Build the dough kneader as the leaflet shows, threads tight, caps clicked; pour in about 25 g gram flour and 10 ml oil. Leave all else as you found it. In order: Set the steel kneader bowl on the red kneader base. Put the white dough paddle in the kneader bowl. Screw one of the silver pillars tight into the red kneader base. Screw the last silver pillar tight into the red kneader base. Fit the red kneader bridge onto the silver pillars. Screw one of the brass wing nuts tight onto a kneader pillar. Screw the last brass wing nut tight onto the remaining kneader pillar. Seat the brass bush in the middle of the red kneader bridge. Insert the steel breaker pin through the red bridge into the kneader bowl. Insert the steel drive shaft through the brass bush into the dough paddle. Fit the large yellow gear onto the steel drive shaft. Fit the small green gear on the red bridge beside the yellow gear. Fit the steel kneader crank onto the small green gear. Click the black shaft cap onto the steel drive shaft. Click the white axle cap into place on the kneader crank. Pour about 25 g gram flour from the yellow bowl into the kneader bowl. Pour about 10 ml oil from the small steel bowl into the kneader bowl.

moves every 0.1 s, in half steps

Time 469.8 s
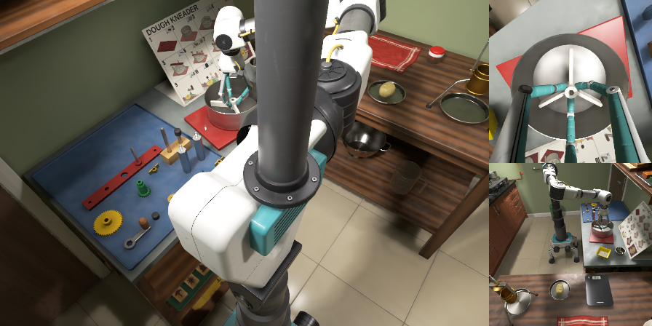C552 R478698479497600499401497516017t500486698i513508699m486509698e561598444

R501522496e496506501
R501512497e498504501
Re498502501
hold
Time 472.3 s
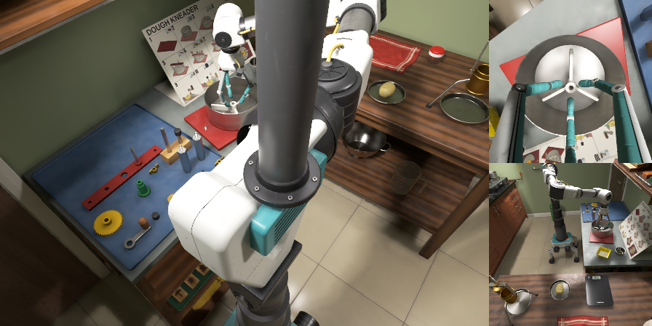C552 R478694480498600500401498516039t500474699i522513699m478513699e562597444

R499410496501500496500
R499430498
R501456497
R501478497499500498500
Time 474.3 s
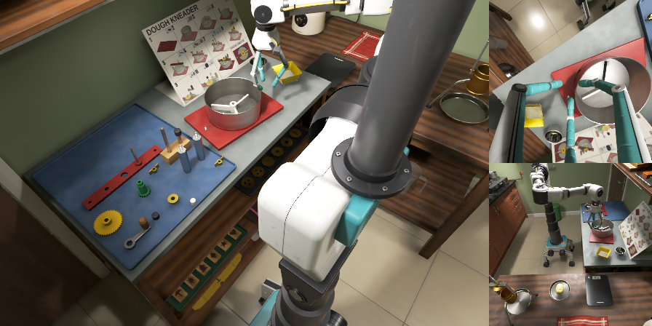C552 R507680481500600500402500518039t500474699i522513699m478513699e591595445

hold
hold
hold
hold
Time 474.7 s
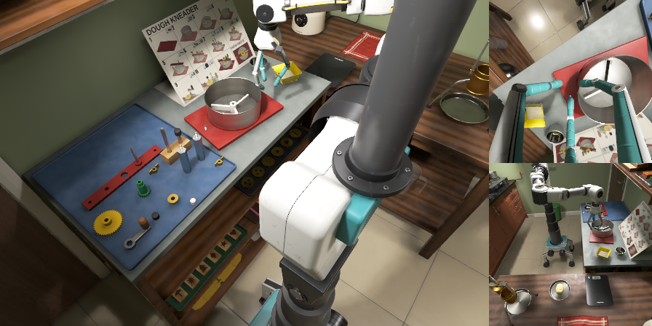C552 R509681483500600500402500518039t500474699i522513699m478513699e592595445

hold
R489494487500494500500t500499500i501500500m499501500
R477494474500488500500
R453490450500476500500t500499500
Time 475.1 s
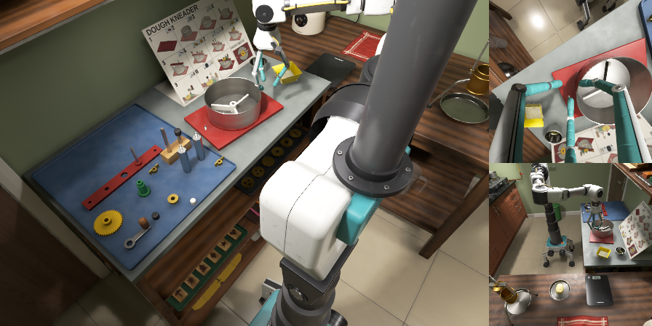C552 R507681481500600500401500515040t500473699i523513699m477514699e591595445

R432488429500464500500
R414484412500454500500
R405484404500450500500
R402482401500448500500e428496523
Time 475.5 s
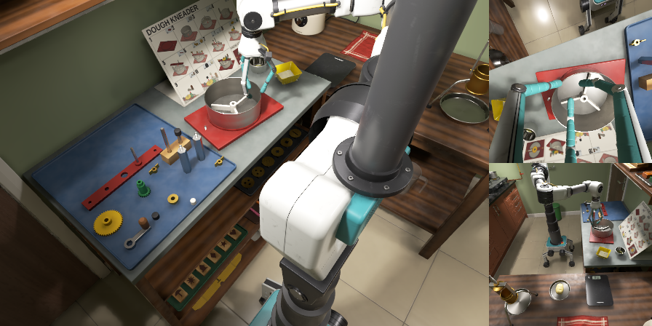C552 R494679469500600500400500492041t500473700i523513699m477514699e583595448

R401482399500446500500e421490523
R401482399500446500500
R401484399501446502500
R402482401501448502500
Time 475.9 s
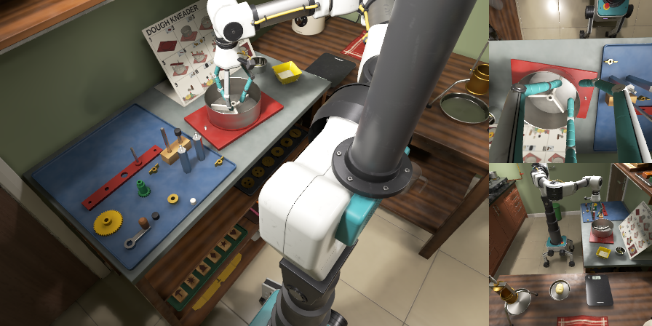C552 R480677455500600500406500466041t500473700i523513699m477514699e569594452

R401482399498448501500
R401482399498448501500
R402484401500448500500e394492502
R413490410501452502500
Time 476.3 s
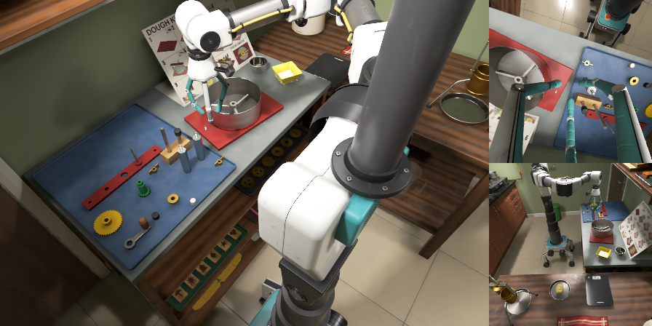C552 R461674437500600500423500436041t500473700i523513699m477514699e551594453

R427500422500460500500
R452514448500472500500
R474524470
R490522488
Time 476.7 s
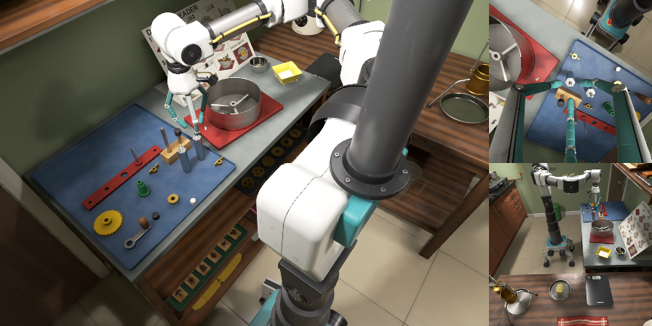C552 R451676427501600500436501423041t500473700i523513699m477514699e538594452

R498514494499498503500
hold
hold
hold
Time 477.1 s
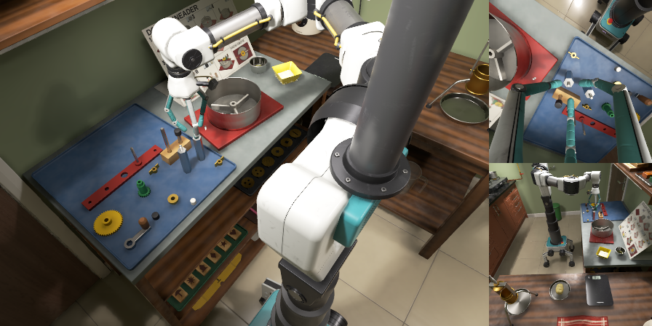C552 R451678426500600499437499422041t500473700i523513699m477514699e538595452

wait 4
R502498499
hold
R502498499
hold
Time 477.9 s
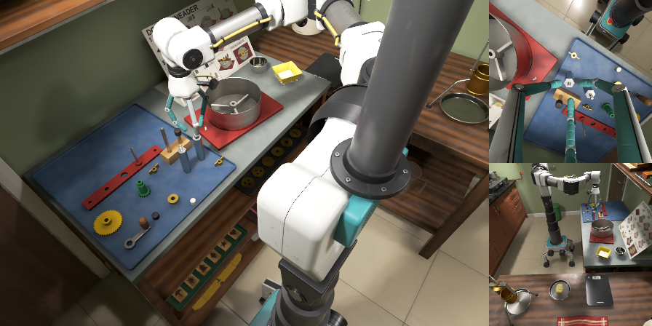C552 R451678427500600499437499422041t500473700i523513699m477514699e539595453

R501498497
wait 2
R504510499
R504524501500502500500
R504542501
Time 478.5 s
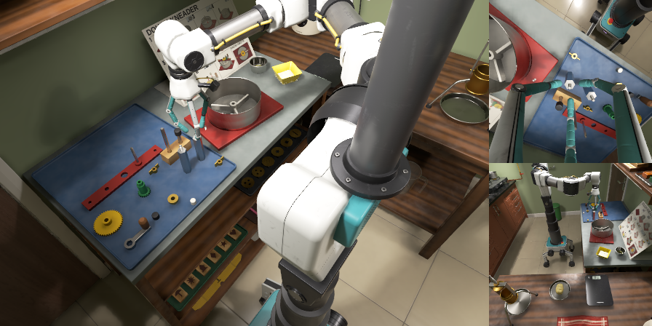C552 R452680427500600499437499423041t500473700i523513699m477514699e539596453

R503552501
R501550497
R501540497
hold
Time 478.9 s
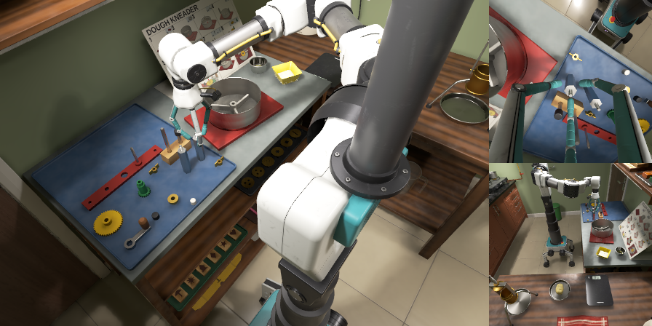C552 R452688427500600499436499423041t500473700i523513699m477514699e539600452

R499508498
hold
hold
R501498496
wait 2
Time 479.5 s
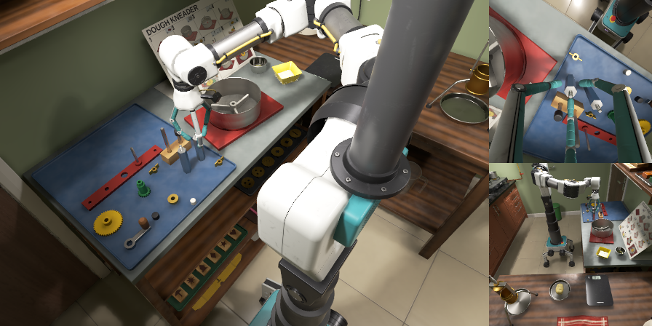C552 R452689427500600499436499423041t500473700i523513699m477514699e539601452

Rt500506500i496497500m504497500
Rt500511500i491495500m509495500
Rt500512500i490494500m509494500
Rt500505500i491495500m509495500
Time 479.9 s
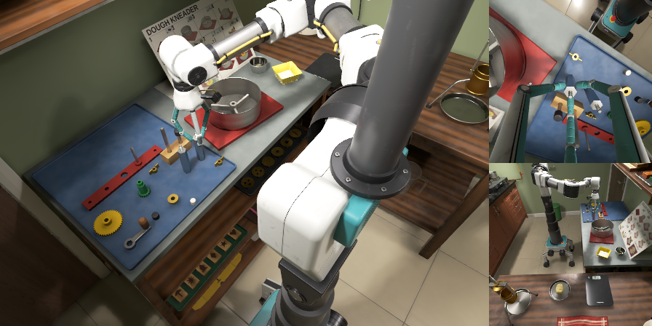C552 R452689427500600499436499423022t500483700i515509699m484509699e539601452

Rt500500499i496498500m499500500
Rt500505498i495498498m504497498
Rt500513496i488494495m512493495
Rt500513496i487492494m516492494
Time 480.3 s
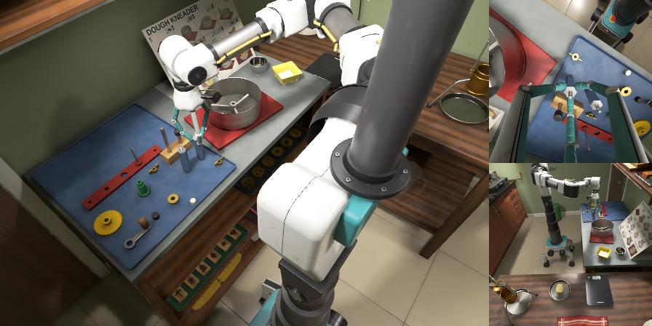C552 R452689427500600499436499423019t500485699i513508699m484509699e539601452

hold
Ri487491495m515491495
R499488498
R502474499
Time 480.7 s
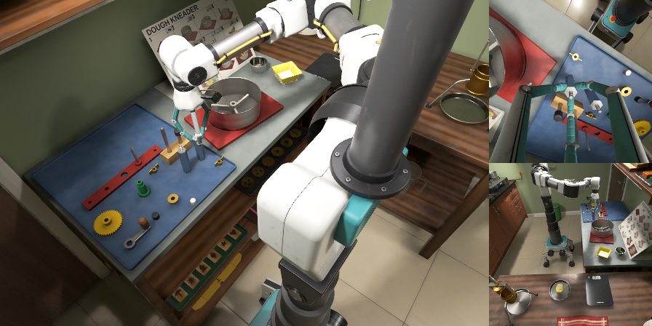C552 R452689427500600499436499423018t500486699i513508699m485509699e539601452

R509452510502496499500
R524432528502490499500
R540418548500482500500i485490494m515490494
R555410569500476500500t500513496i483489493m518489493
